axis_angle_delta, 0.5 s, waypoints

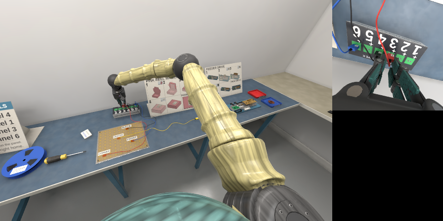R 966 -51 92, 25 -3 -97, 14 99 0, 16. Base. Head -25 41. Camera 127 -37 680, 68 -32 -66, -43 -90 0

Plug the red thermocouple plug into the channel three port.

position: 1.1 -0.3 -0.1; rotation: 0.37 0.93 -0.02 0.4; gripper: 0.7
base: 0.0 0.0 0.0
